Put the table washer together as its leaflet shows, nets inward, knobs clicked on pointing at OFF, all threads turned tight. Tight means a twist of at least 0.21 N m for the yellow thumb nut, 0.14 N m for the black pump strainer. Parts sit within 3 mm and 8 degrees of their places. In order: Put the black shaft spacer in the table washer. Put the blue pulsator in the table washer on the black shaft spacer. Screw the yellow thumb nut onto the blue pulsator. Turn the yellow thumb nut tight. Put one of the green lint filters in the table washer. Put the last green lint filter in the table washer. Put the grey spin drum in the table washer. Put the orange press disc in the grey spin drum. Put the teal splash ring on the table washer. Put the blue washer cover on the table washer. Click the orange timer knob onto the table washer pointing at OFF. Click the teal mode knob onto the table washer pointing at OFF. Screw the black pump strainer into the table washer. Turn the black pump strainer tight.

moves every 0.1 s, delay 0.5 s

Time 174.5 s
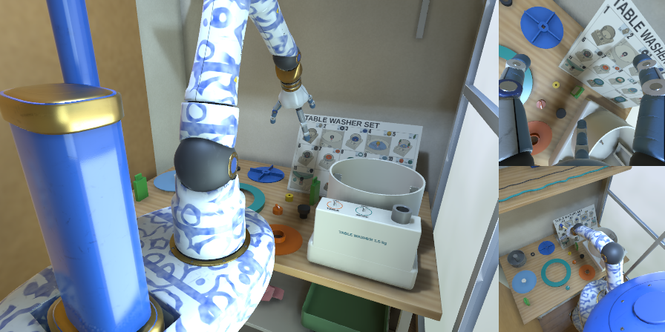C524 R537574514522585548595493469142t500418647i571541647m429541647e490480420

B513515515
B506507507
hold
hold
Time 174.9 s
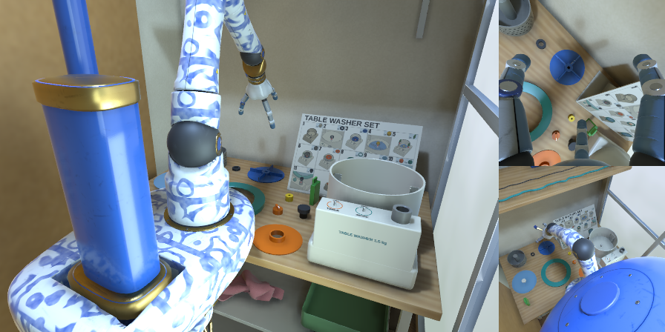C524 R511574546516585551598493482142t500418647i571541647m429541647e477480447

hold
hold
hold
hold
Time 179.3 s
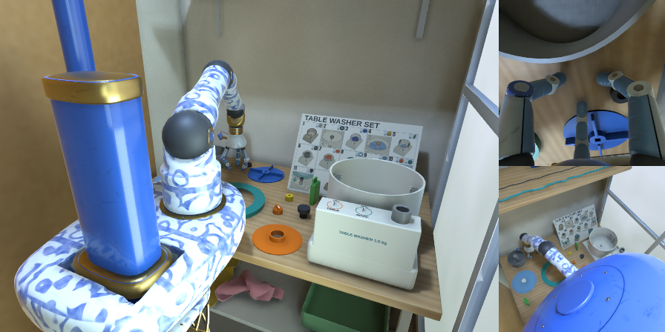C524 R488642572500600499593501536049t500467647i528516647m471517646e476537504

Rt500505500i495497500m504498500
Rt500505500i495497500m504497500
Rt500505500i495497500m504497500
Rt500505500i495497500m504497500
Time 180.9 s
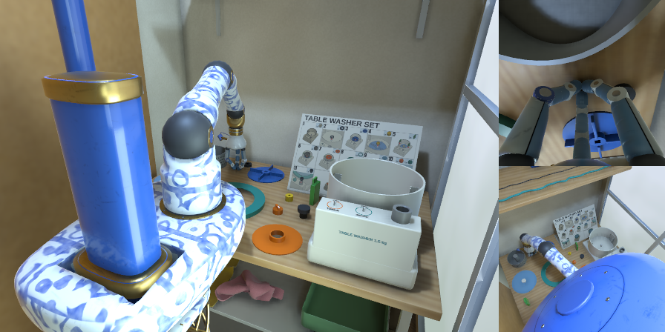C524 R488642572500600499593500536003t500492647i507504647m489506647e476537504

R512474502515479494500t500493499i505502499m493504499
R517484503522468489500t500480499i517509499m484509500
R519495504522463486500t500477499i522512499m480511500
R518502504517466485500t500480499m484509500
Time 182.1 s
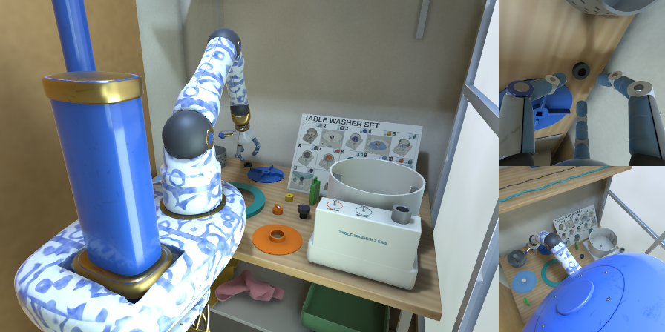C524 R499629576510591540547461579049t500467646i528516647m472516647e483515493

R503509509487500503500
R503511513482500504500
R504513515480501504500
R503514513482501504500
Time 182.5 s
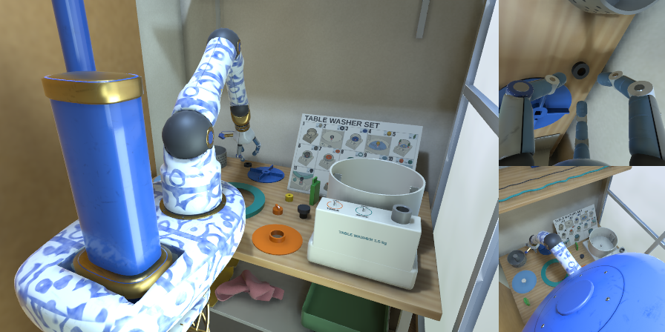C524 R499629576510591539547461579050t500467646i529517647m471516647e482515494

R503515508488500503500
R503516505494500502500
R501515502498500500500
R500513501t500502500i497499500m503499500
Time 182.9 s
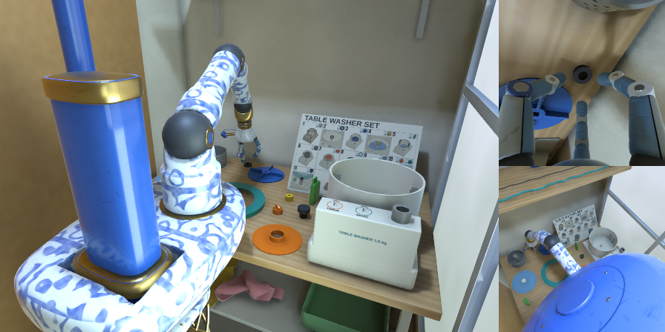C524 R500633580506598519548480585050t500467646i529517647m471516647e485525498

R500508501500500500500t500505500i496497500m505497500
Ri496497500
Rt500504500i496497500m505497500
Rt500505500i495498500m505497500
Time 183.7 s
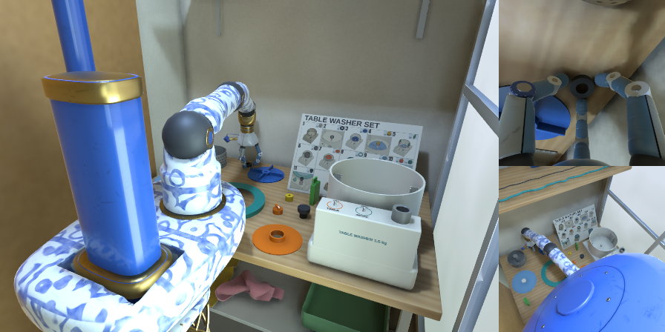C524 R500643583502600503549497587041t500470646i525514647m476514647e485553505

Rt500503499i495497498m505497498
Rt500506497i490495495m510495495
R500500501t500509496i485492493m514492493
R500493500
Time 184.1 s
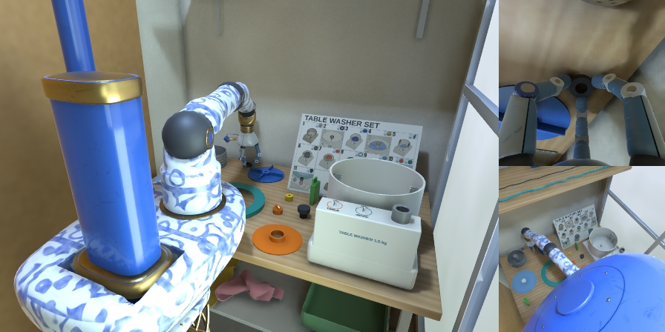C524 R500643583502600503549497587032t500474647i521512647m480511647e485553505

R501484499502500499500i487493495
R505473491505500498500
R509465482508499497500e511430481
R516463470512499496500
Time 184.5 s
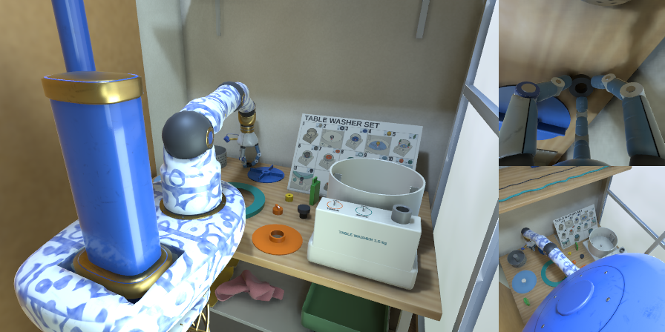C524 R500643583502600503549497587030t500475646i520511646m481511647e485553505

R521467460515499494500
R526471451515500494500
R528474448513500494500
R531476447509500494500
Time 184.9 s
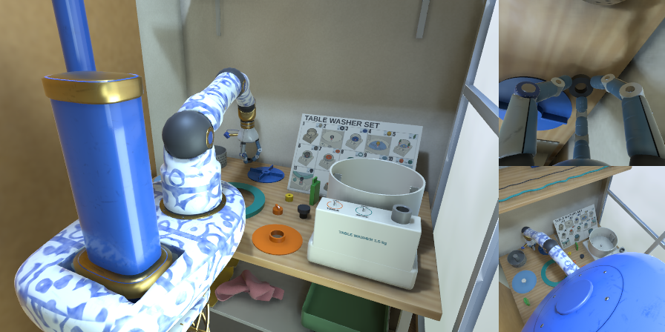C524 R502635581504600508549491587029t500475646i520511647m481510647e486542504

R531477447506500494500
R531477447503500494500
R532477448501500495500
R533478449499501495500
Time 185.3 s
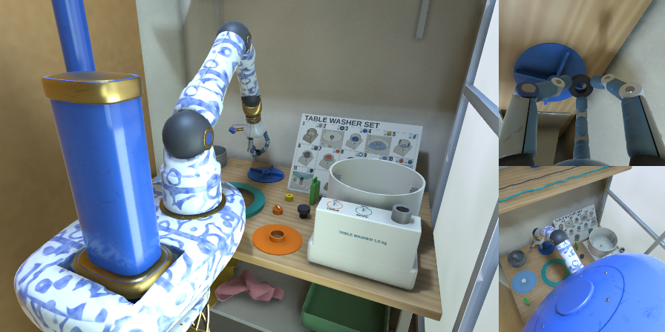C524 R512621564512595529546468583029t500475646i520511647m481510647e490510489

R533478449498501494500
R533478449497501494500
R534478449497501494500
R534478450496501494500
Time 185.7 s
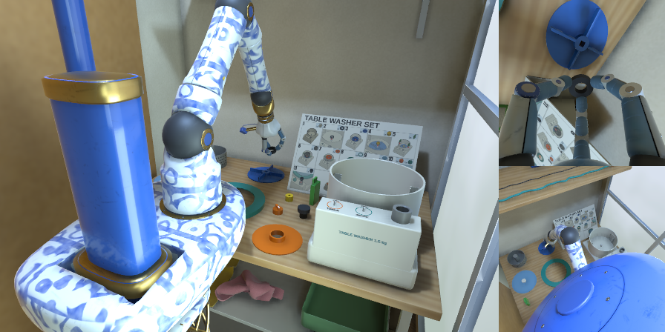C524 R525610542520590538543457579029t500475646i520511647m481510647e491493471

R534478450496502494500
R534478450496502494500
R535479449495501495500
R535480449494501497500
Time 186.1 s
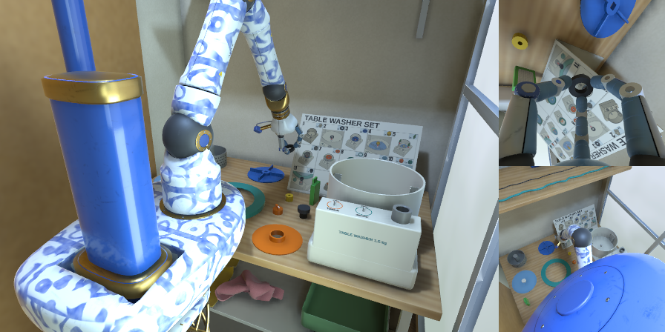C524 R539601521528589537540455580029t500475646i520511647m481510647e492484455

R536482448493501499500
R537486448492501503500
R537492448491501506500
R538500448490500511500
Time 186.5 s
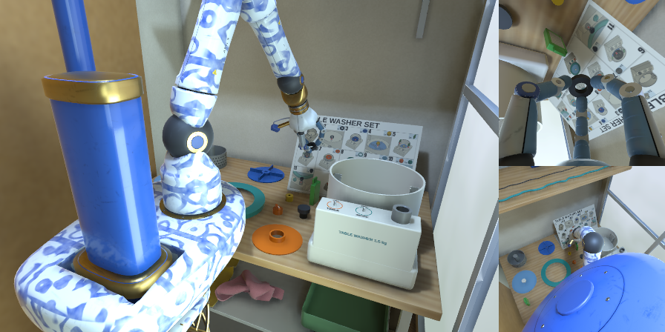C524 R553591500536588532538455581029t500475646i520511647m481510647e490479440

R537509448489499515500
R535519452489499518500
R531527459490500519500
R522528472493500515500i487494494m512493495
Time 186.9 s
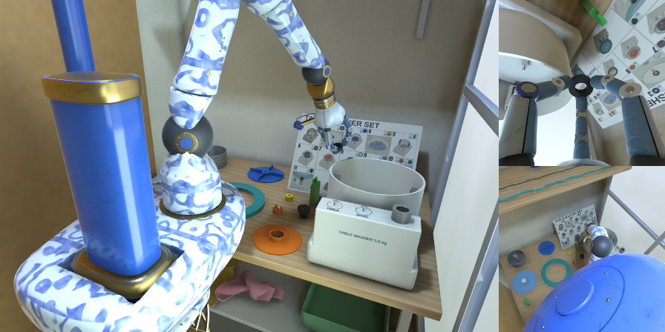C524 R568585478534591523539464585029t500475646i520511647m481510647e491478429

R512525485496500508500
R503515494497500503500
hold
R500501501
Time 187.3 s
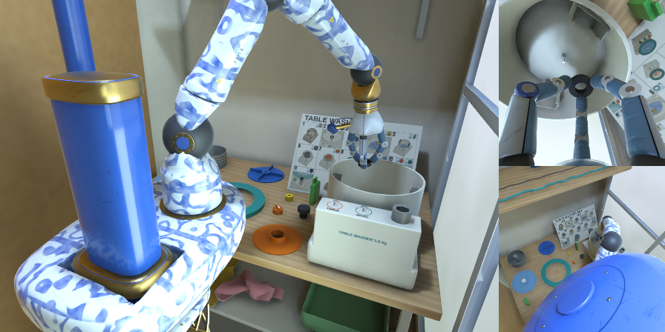C524 R582590456512599510543486589029t500475646i520511647m481510647e507484424

hold
hold
R500503500
R500509500501500500500
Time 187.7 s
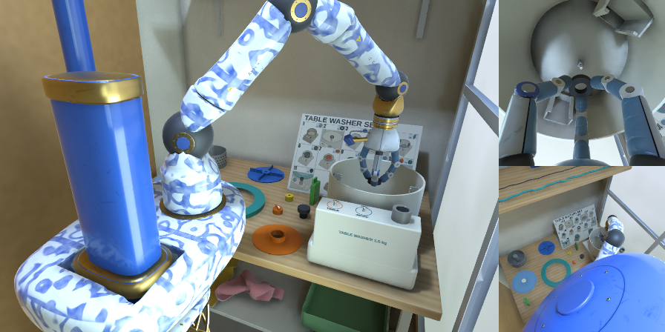C524 R586599450500600504544497590029t500475646i519512647m481510647e520493424

R501520501
R501531502501500501500
R501534502501500501500
R500529501
R499522500501500500500i488493494m513494494
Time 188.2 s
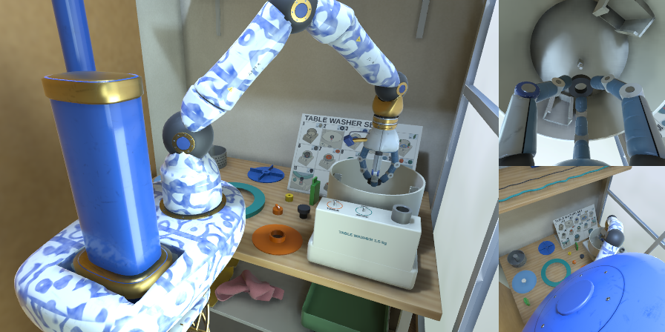C524 R586599450500600504544497590029t500475646i519512647m481510647e521494424

R499517500
R500510500
R500504500
hold
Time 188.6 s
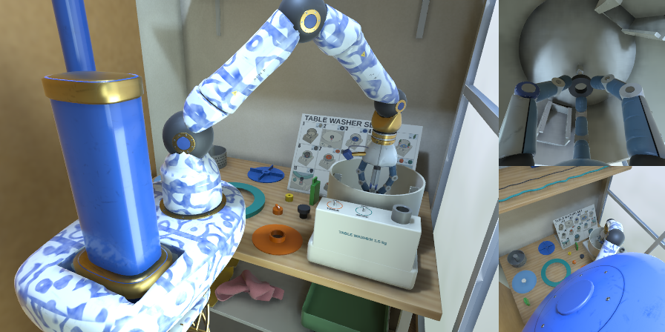C524 R587610451499600505544496590029t500475646i519512647m481510647e526499424

hold
R500502500
R500505500
R500508500
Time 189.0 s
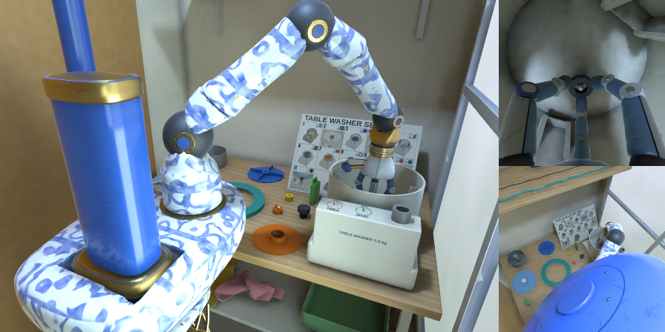C524 R587618451499600506544495590029t500475646i519511646m481510647e529502424

R500510500
R500512500
R500513500t500507498i491494496m510495496
R500508501t500502499i497498499m503498499
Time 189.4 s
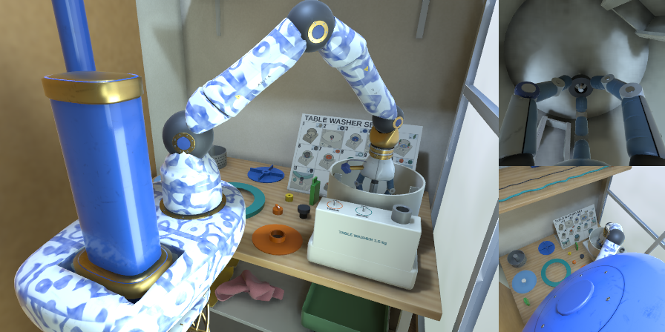C524 R587619451499600506544495590029t500475646i519511646m481510647e530502425

Rt500499500i500501500m499500500
Rt500499500i501501500m499501500
Rt500498500i501501500m499501500
Rt500497500i502501500m498501500
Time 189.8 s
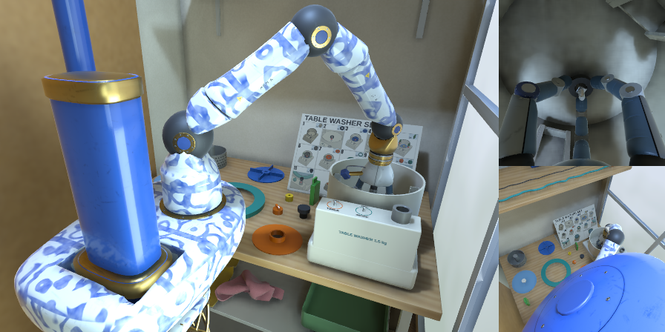C524 R587624451499600506544495590029t500475646i519511646m481510647e531505425

Rt500493500i506503499m494504499
Rt500491500m493505499
Rt500491501i505503500
R500499499t500493501m497502500
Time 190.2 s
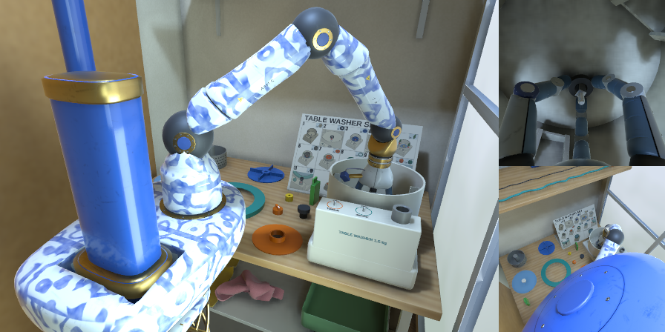C524 R587625451499600506544495590033t500474646i521513647m479511647e532506425

R500492499t500495501
R500481500t500492500i505502500m496502500
R499465502501500496500t500491500i509505500m491505500
R497452505502499492500t500492500i511506500m489506500
R491442510504497485500t500497500
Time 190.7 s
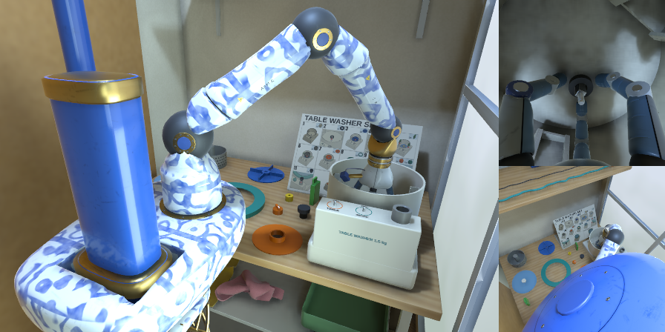C524 R587625451499600506544495590047t500467646i526515646m473515646e532506425

R485439517506495479500
R477444526506493478500
R471453535505491480500
R465468544503489485500
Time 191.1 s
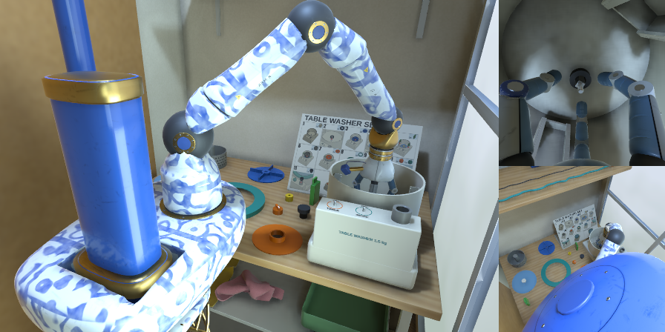C524 R587617451501600506544494589059t500458647i531518647m469518646e528501425

R461482549502488489500
R459496552502488494500
R459507552502488498500
R460517551501488500500
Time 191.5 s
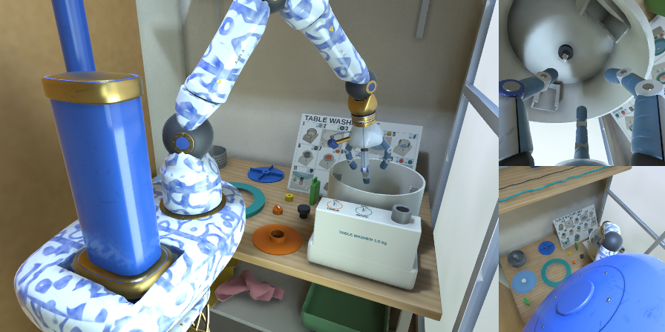C524 R582593459527595515534476591073t500455647i538522647m461522646e505483424

R461524550501488502500
R462529549500489503500
R463531548500489504500
R463532548499489504500
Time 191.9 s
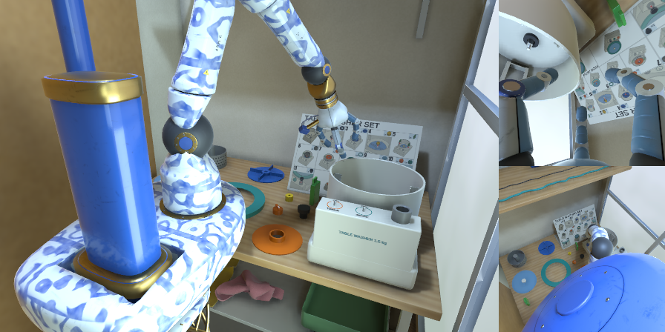C524 R566583479541588524514468594073t500455647i538522647m461522646e488477429

R463533548499489504500
R464533548498489504500
R466533548498490504500
R469534549499490503500
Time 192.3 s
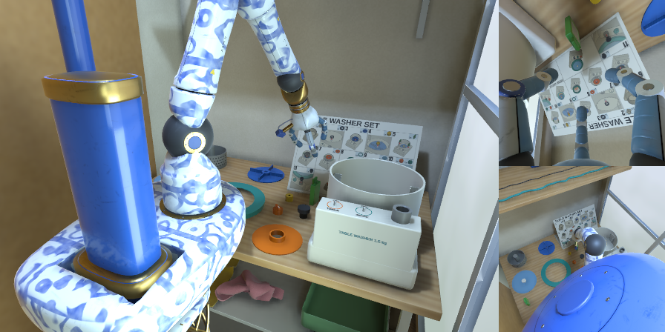C524 R550592500535589530499468595073t500455647i538522647m461522646e489478438

R472534550499490502500e509530541
R475533549499491502500e510532538
R479530545499492502500e508532534
R484522535500494502500
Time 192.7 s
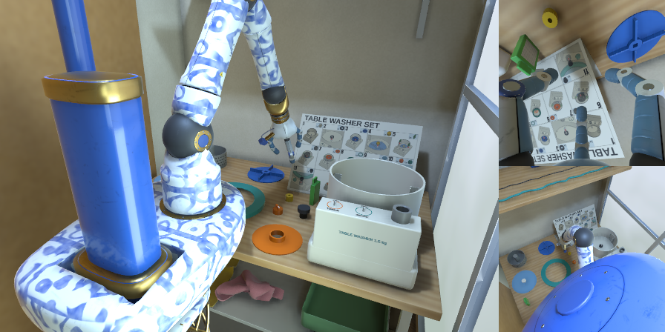C524 R535606520525591533485470594073t500455647i539522647m461522646e493485456

R491514522501496501500
R497506510
hold
R500499500500500500500
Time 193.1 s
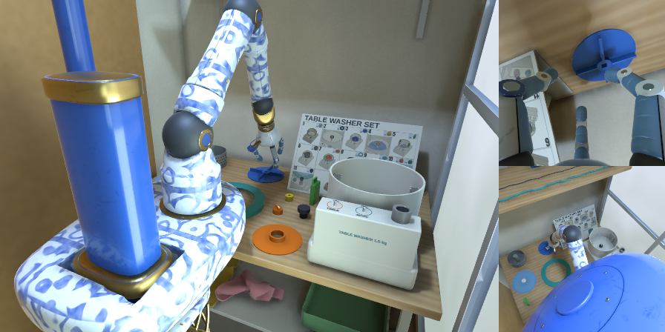C524 R522621541518593533474472592073t500455647i539522647m461522646e496497473

hold
hold
hold
hold
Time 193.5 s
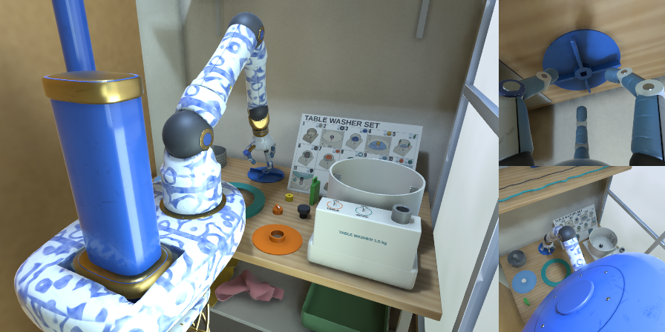C524 R518628551514593533468472591073t500455647i539522647m461522646e498505481

R501502502497500501500
R502504505494500502500
R505508509488500505500
R506511512483500507500
R506513513481500508500
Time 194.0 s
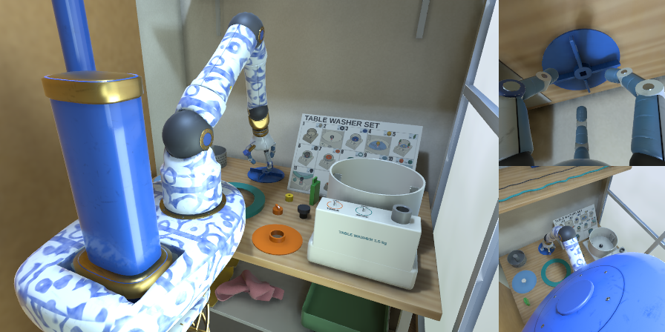C524 R517628551514593533468472591073t500455647i539522647m461522646e498505481

R504514511483500507500
R502516507488499505500
R502517504494500503500
R501516502498500501500
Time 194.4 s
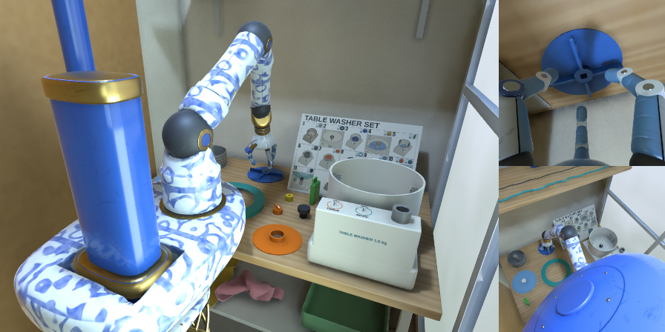C524 R519631554509597521469483593073t500455647i539522647m461522646e504510482

R500513500t500503500i497499500m502499500
R500507500t500505500i496498500m504498500
R500502500t500505500
Rt500505500i496497500m504498500
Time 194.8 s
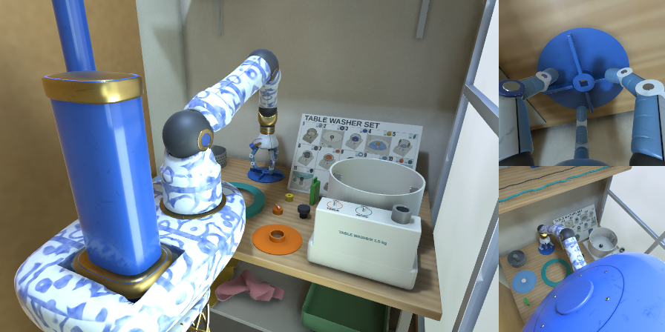C524 R520637557500600500469500595073t500455647i539522647m461522646e509528489

Rt500505500i496497500m504498500
Rt500505500i496497500m504498500
Rt500505500i495498500m504498500
Rt500505500i495498500m504498500
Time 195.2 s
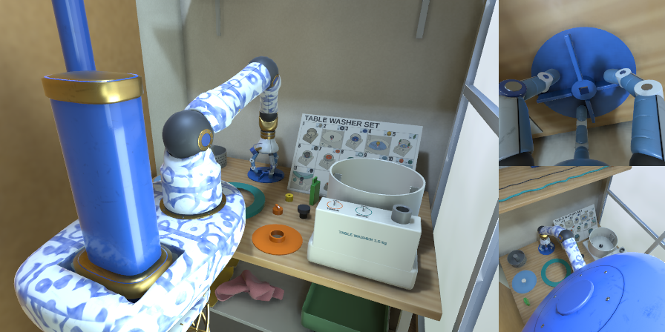C524 R520642557499600499469501595068t500458647i536521647m463521646e509533491

Rt500505500i495498500m504498500
Rt500505500i495497500m504498500
Rt500505500i495497500m504498500
Rt500505500i495497500m504498500
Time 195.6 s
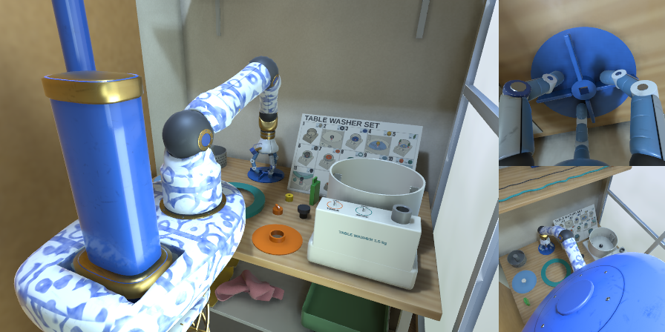C524 R520642557499600499469501595057t500464647i532518647m467519646e509533491

Rt500505500i495497500m504498500
Rt500505500i495497500m504498500
Rt500505500i495497500m504498500
Rt500505500i499500499m505498500
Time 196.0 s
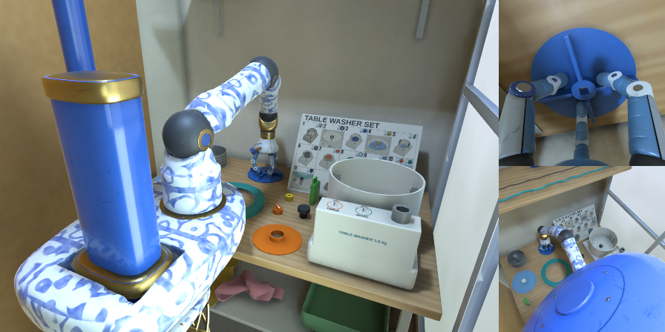C524 R520642557499600499469501595046t500470647i527515647m472516646e509533491

Rt500505500m505498500
Rt500500499m503499500
Rt500505497i488494496m508495496
R500499500t500511495i480489492m515491493
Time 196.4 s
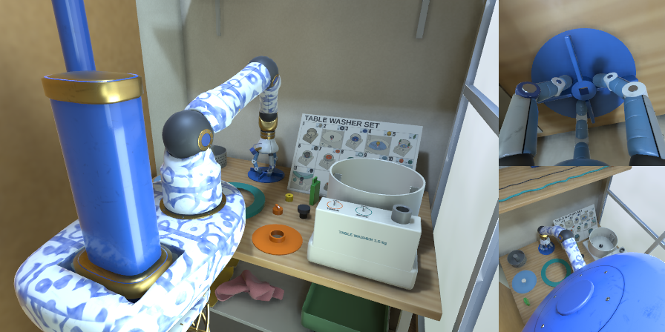C524 R520642557499600499469501595037t500476647i523513647m475514647e509533491

R500493500t500514494i478488490m518489491
R500483499501500499500t500514494i480490491
R498469494504499498500i481490491m519491491
R497458487509499496500t500510495i485492493m516493493
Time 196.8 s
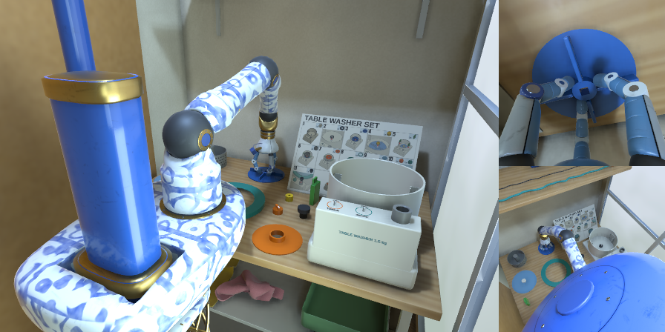C524 R520642557499600499469501595034t500479647i524513647m477514647e509533491

R495450476515498493500t500512495i483491492m518492492
R494447466518497491500t500513494i480490490m519490490
R497449457516496490500t500515493i478489489m521489489
R503454453512497491500
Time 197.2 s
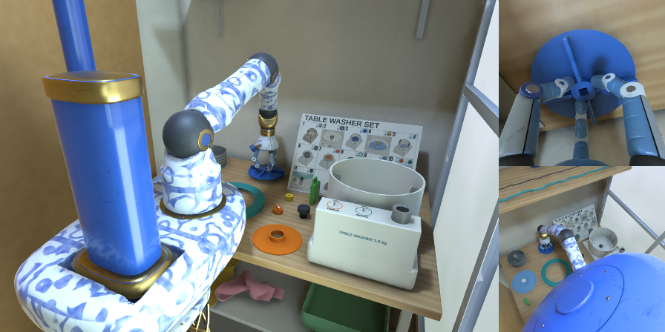C524 R520637557500600500469500595030t500480646i521511646m477512647e509530490

R514461452508499493500
R523466452504500494500
R531471452501501495500
R535474453499502496500
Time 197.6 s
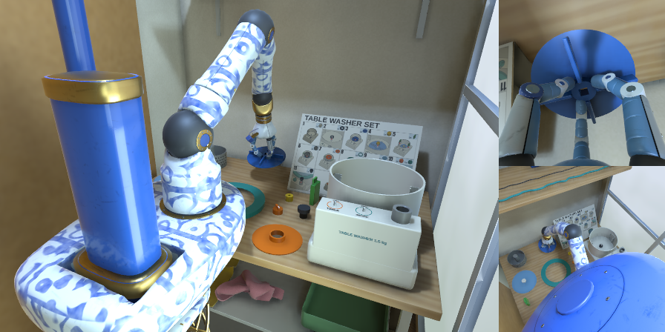C524 R518616547511597523465482592030t500480646i521511646m477512646e504504476

R537477453497502497500
R538478453496502497500
R539477454495503497500
R539478454495503497500
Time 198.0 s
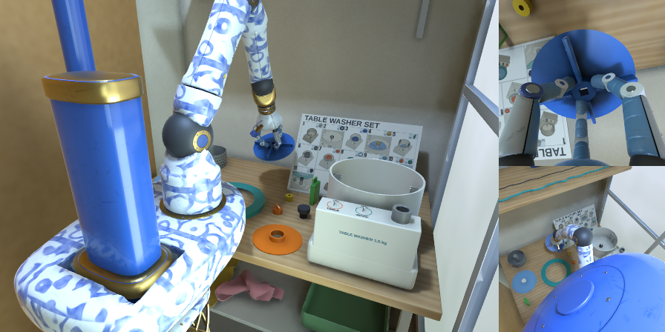C524 R525600527521592534461476589030t500480646i521511646m477512646e494485454

R539479454494503498500
R540480453494502498500
R540484452494502500500
R540487452493502502500
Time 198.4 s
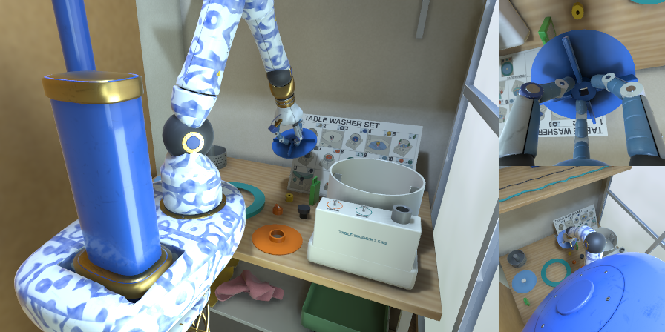C524 R541590507526592531463480591030t500480646i521511646m477512646e492479438

R541493452493502504500e521507486
R542499452493502506500
R542508452492501510500
R539516454491501514500
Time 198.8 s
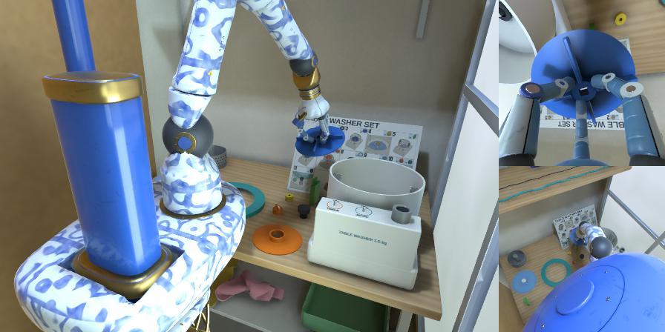C524 R557581487529593523465488593030t500480646i521511646m477512646e488477429

R533527461491501515500
R526534470492501514500
R515531482495500509500
R506522492498500504500
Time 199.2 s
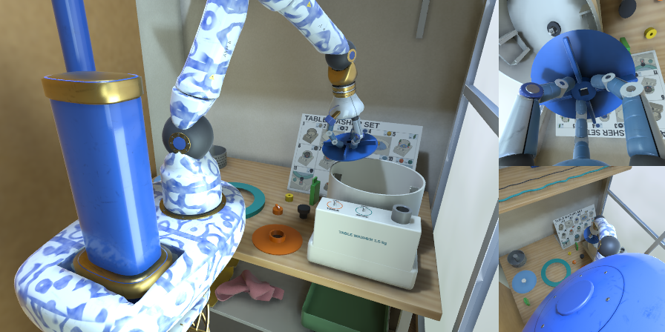C524 R574579467522597513468494595030t500480646i521511646m477512646e496479423

R501510498499500501500
R500503500
hold
hold
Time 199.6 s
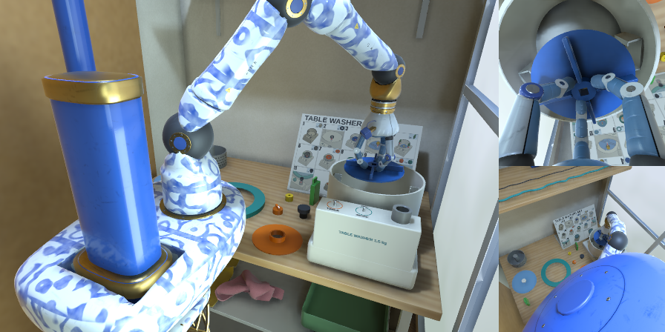C524 R586591451500600502470498595030t500480646i521511646m477512646e517491419

hold
hold
R500509500
R500520500
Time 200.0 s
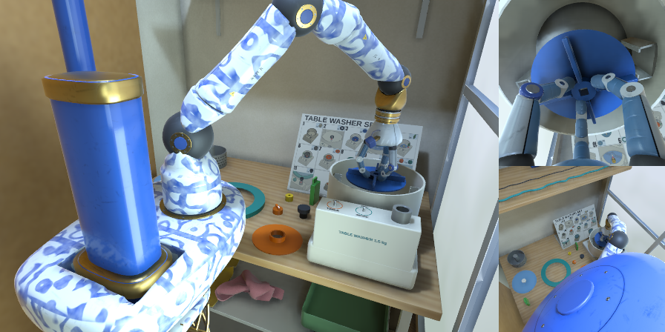C524 R587595450498600501469499595030t500480646i521511646m477512646e522495419

R500533500500501501500
R500541500
R499541500
R499534500i478490489m522490489
R499523500500500500500
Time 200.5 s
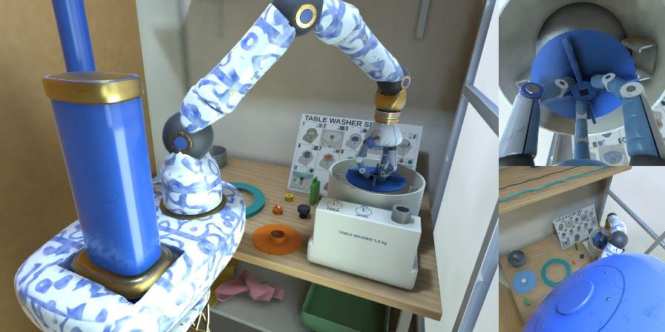C524 R587597450498600501469499595030t500480646i521511646m477512646e522495419

R500514500
hold
R500501500
hold
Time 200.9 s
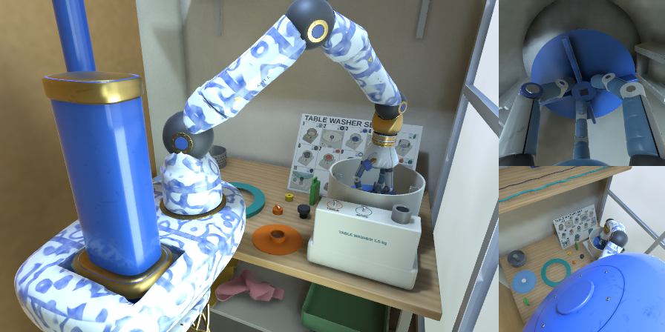C524 R587612450497600501470498595030t500480646i521511646m477512646e529502420

hold
R500503500
R500507500t500511495i483492492m517492492
R500506500t500504499i494497498m506497498
